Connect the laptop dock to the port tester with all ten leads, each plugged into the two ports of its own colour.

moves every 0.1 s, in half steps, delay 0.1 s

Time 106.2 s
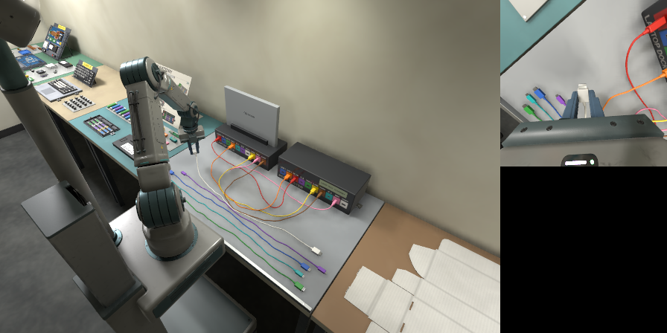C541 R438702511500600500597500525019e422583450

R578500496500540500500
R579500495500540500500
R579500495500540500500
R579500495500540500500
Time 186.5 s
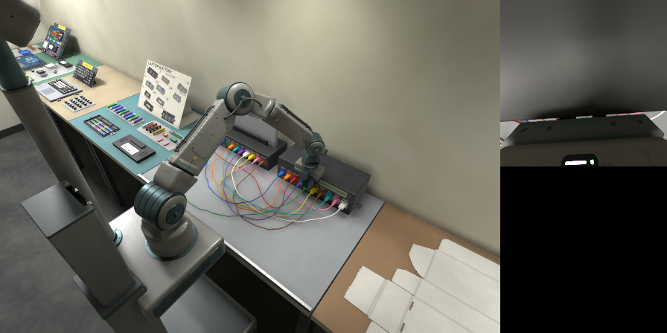C541 R559711459500600501575501434022e490601446

R499496499500498500500
R490472495500494500500
R475448493500490500500
R439448499500482500503
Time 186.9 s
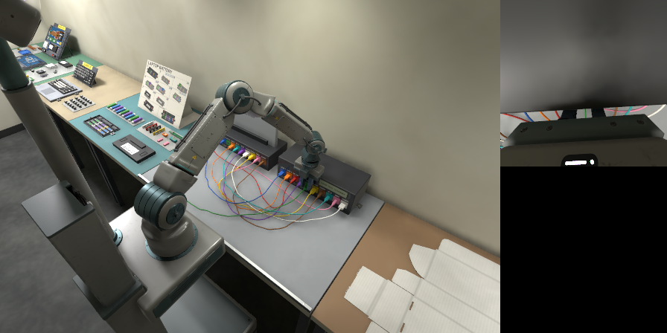C541 R557706459500600501578501437022e487596444

R405468509500472500500
R386488515500468500500e428444496
R383496515500468500500
R383502515500468500500
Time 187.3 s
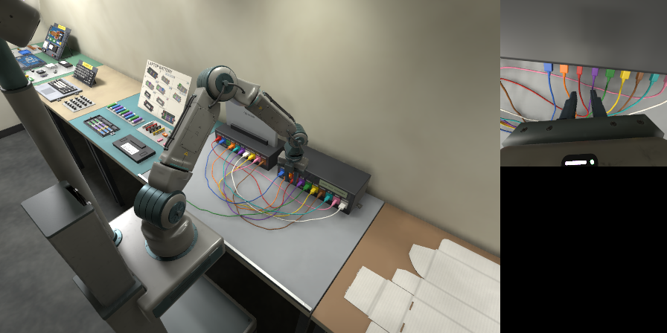C541 R536702461501600502589500454025e473584442

R382502517499468501500
R382502517499468501500
R383500518500468500500
R385500517500468500500e440470488
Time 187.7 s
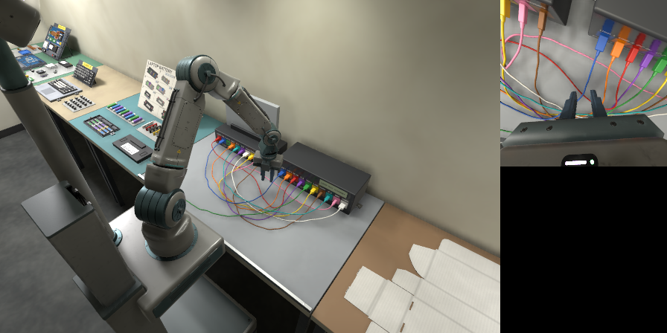C541 R512702464500600501597500475025e461576439

R383500515499468501500e438474489
R383502515499468501500e441478489
R385502517500468500500e444480487
R385500517500468500500e444482487
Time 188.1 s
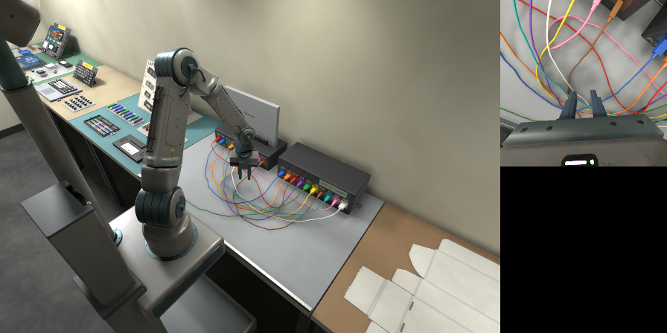C541 R488702467500600501600500498025e449571437

R382502517500468500500e444486487
R383502515499468501500e444488487
R383502515499468501500e445492488
R385500517500468500500e444492489
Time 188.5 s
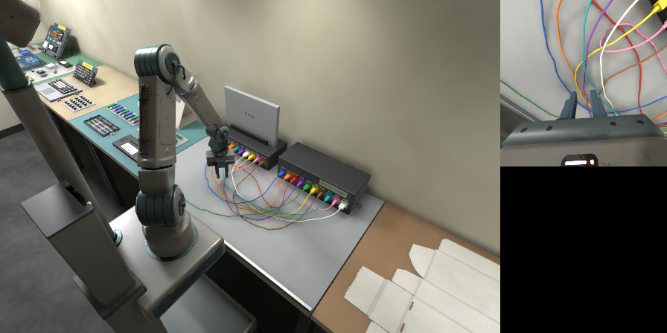C541 R465703470500600500598500521025e437569434

R382500517501468501500e444494489
R383502515500468500500
R385502517500470500500
R383502518500468500500
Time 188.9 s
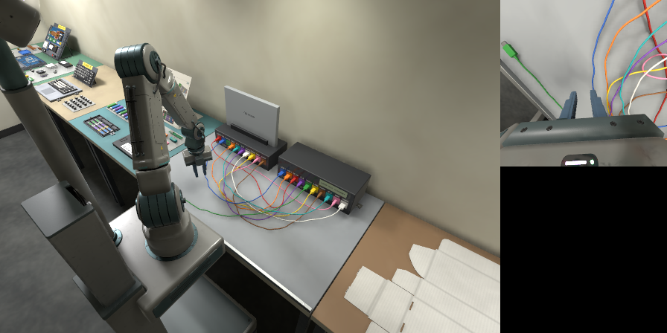C541 R441703473501600501591499542025e425568432

R383500518499468501500
R383502515499468501500
R383502515500468500500
R386508515500468500500
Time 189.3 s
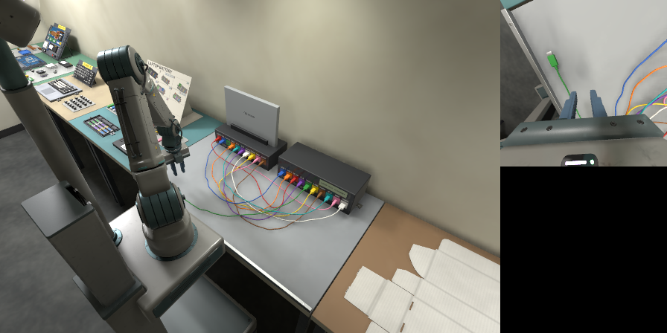C541 R417703476500600500579500561025e414570431

R392516516501470501500
R420532511500476503500
R452540507499480501500
R481530504
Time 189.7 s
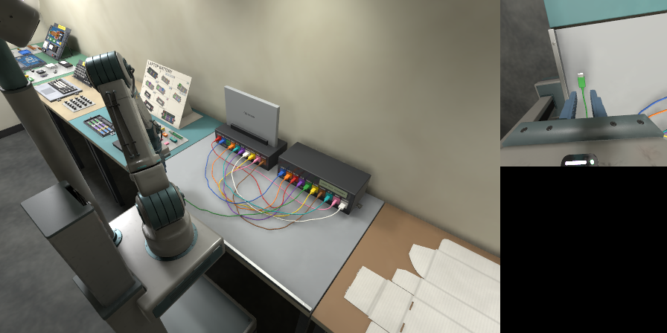C541 R400709478500600500566500575025e406575434

hold
R501500499501500501500
R501498499
hold
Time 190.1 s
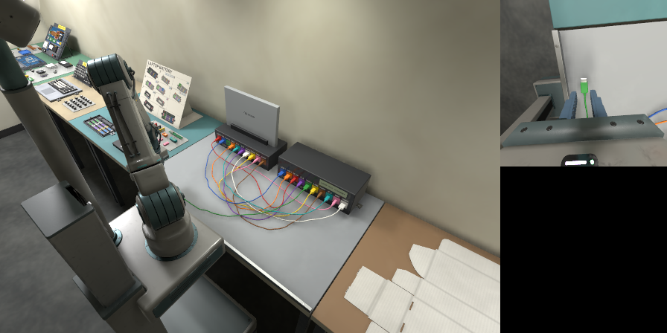C541 R399710479500600500565500576025e406576435

hold
hold
R501518499e488512508
R503536497500502500500e486522521
R503548497e490530531
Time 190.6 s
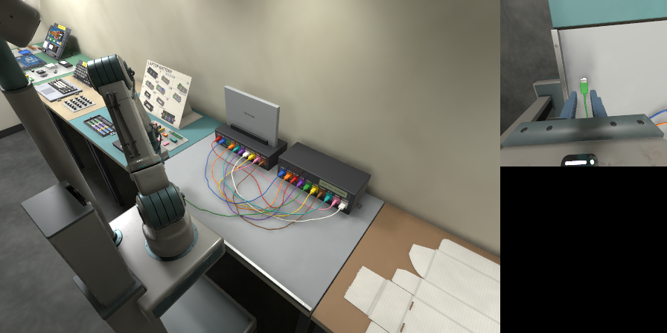C541 R399714478500600500565500576025e404578437

R503546500500502500500e496528534
R503536500
R500522500
R499510499
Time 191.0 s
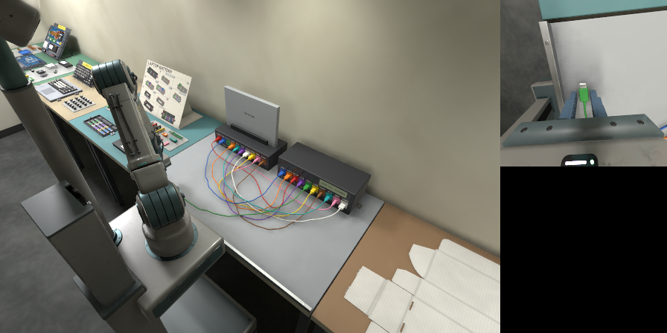C541 R399721478500600500566500575025e404583442

hold
R500504500
R500504500500500500475
hold
hold
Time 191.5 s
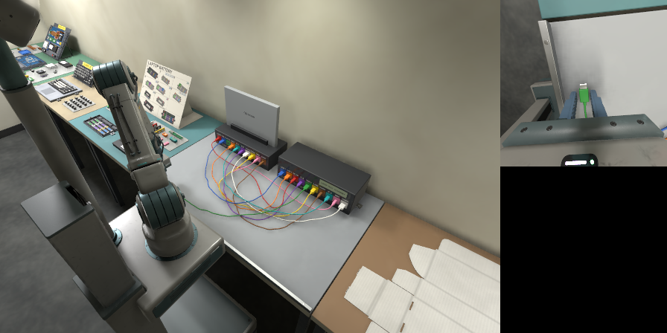C541 R399721478500600500566500575016e404583442

hold
R500500500500502500500
R501474501500508500500
R503446503500516500500
R512424508500526500500
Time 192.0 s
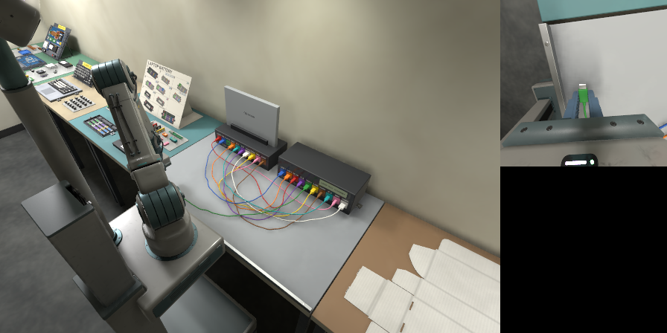C541 R400716479500600500570500571016e404579439

R523424516499534499500
R541440533499540499500
R554458543500540500500
R565476552500540500500
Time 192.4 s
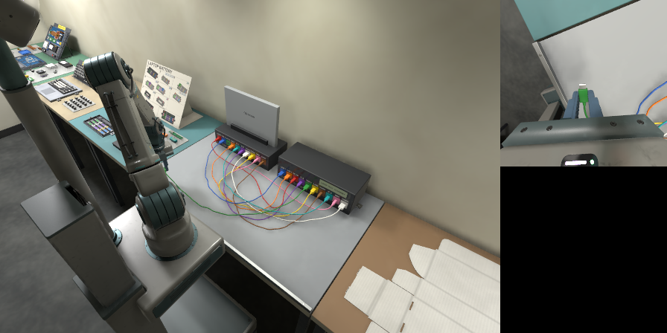C541 R407704484500600500586500551016e407574433

R567488555500540500500
R567498555500542500500e510522532
R567500555501540499500
R569500554501540499500
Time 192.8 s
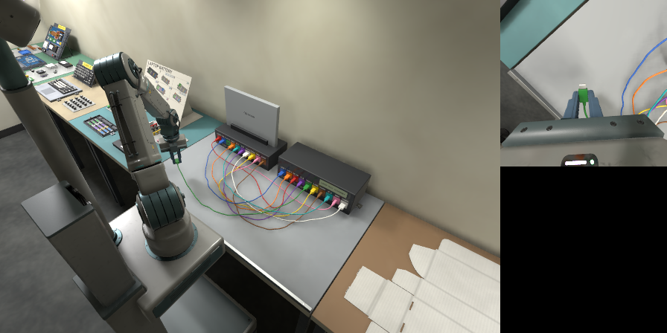C541 R420702495500600500597500524016e410577439

R569500554501540499500
R569500554500540500500
R567500555500540500500
R567500555500540500500
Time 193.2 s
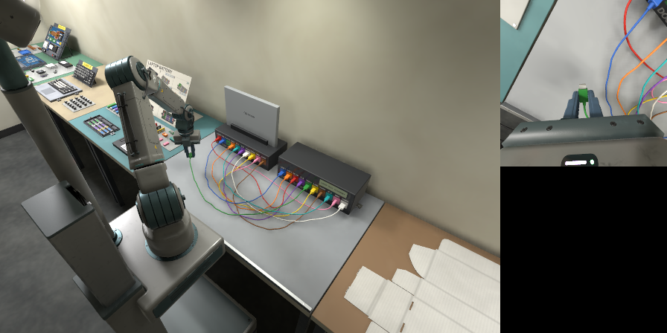C541 R434702507500600500600500496016e414583447

R569500554501540499500
R569500554501540499500e517538539
R569500554501540499500e518542540
R567502555500540500500e522546542
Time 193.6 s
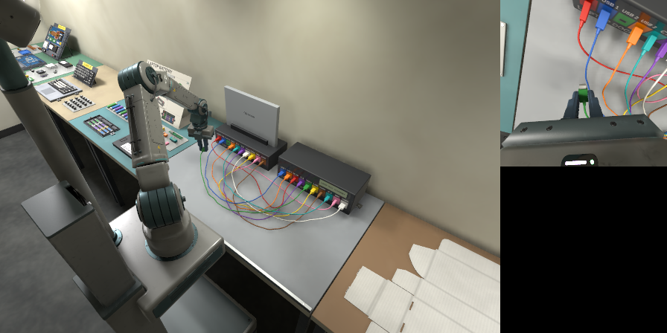C541 R448702518500600500595500468016e418591455

R566506553501540501500
R565516552503542500500
R562528549501540499500
R547538541500530500500
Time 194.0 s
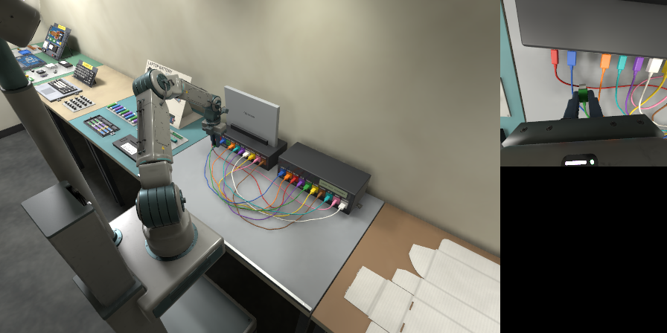C541 R461705529500600500582500442016e424601463

R531542528500520500500
R516528518
R510510510501504499500
hold
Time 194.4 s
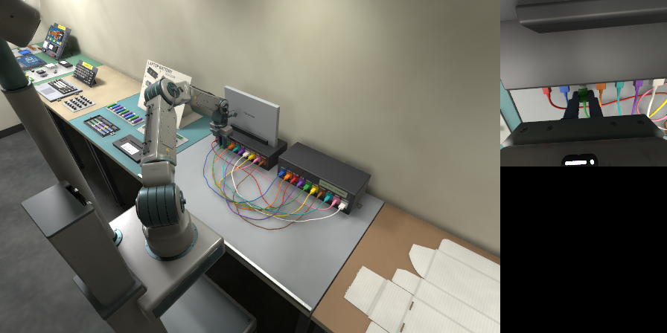C541 R466711533500600500576500435016e428608468

hold
hold
R504500504501500501500
R510500510
R514502512501502501500
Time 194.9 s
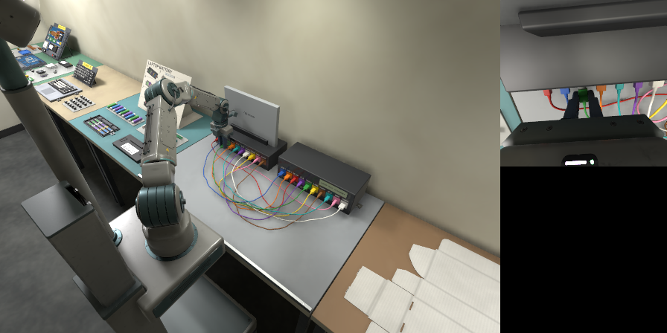C541 R466711534500600501576501435016e429609468

R512500513
R516500518
R520500525
R522500523
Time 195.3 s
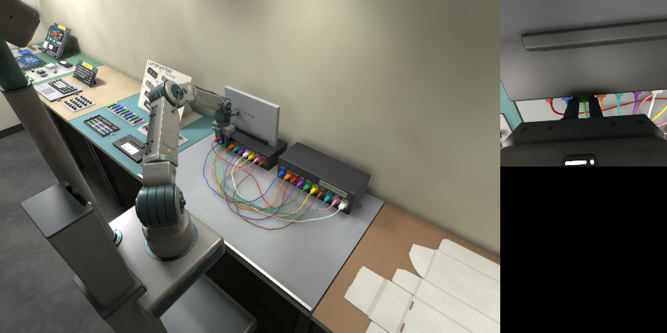C541 R468711536499600500575501434016e431612470

R519500521
R507500507
R499500499
R499500496
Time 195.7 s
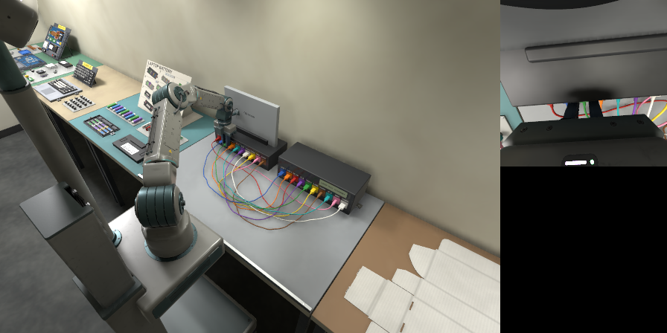C541 R469711537499600500575501434016e432612469

R499500496
hold
R497500497e490504501
hold
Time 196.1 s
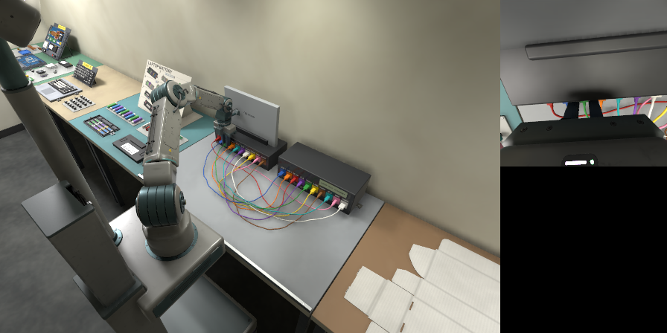C541 R469711537499600502575502434016e431611469

hold
R499500496500500500510
R499500496499500501506
R499494499
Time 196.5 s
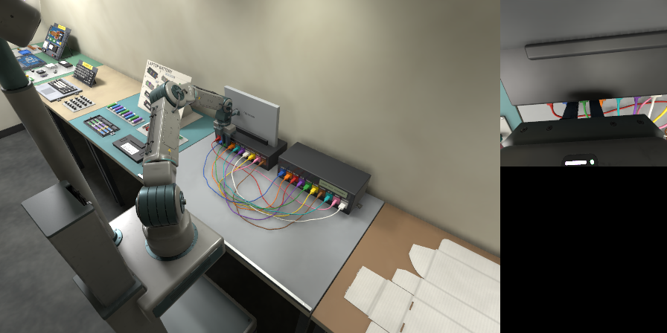C541 R469711537500600502575501434025e430611469

R496472496
R493442487500500500540
R494416470500500500540
R503408453499498499540
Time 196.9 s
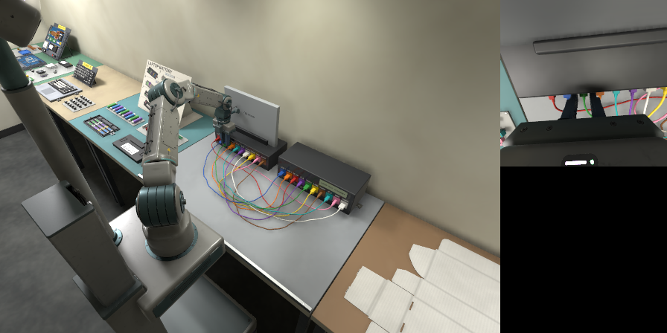C541 R468704535499600501575502434039e429604465

R514414435499498499516
R520424422e489422444
R526434413e494426443
R530440409e499430441
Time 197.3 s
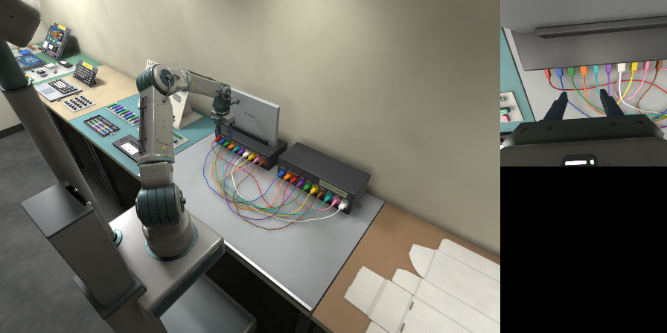C541 R471687522500600501576501435070e427587454

R533442406
R533444406
R532444408
R532446408
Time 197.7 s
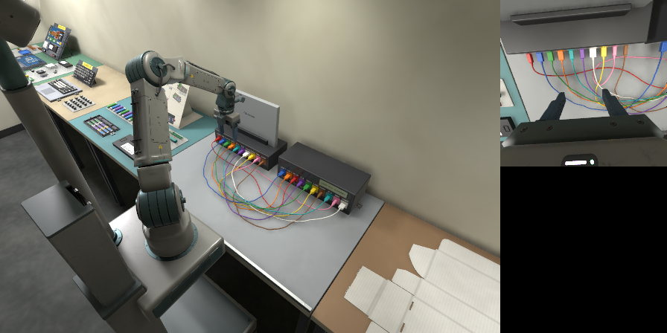C541 R477675503500600501576501435070e429574440

R532446408497498500500
R532448411
R527456426e507466439
R519468447
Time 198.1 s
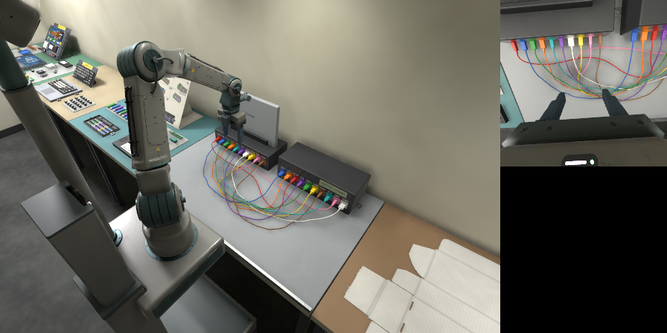C541 R484665485500600501576501436070e432564426

R510484472
hold
R501500499
R500500500
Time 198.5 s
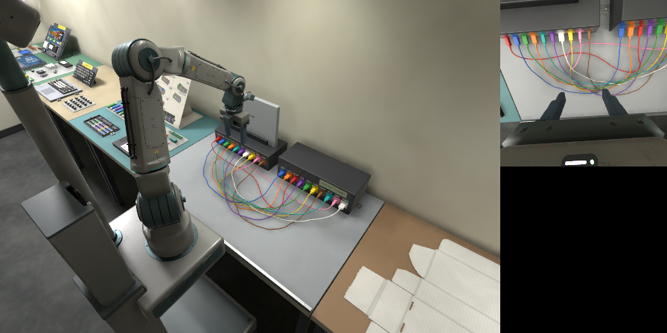C541 R486662479500600500577500436070e432563423

hold
hold
hold
hold
